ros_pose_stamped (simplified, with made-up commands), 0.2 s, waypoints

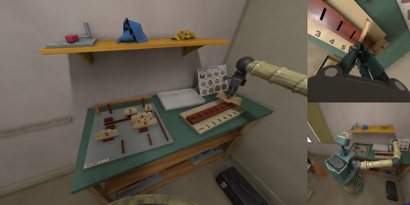R 827 -571 1083, 14 -12 -98, 72 -67 18, 6. Base. Head 1 36. Camera 138 0 1485, 81 2 -58, 2 -100 0
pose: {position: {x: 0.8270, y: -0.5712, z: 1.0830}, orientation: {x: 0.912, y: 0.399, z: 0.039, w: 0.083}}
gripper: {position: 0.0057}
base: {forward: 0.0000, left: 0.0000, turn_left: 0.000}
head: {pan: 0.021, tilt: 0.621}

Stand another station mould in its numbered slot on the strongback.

pose: {position: {x: 0.8397, y: -0.5870, z: 1.0818}, orientation: {x: 0.942, y: 0.331, z: 0.019, w: 0.051}}
gripper: {position: 0.0000}
head: {pan: 0.020, tilt: 0.621}
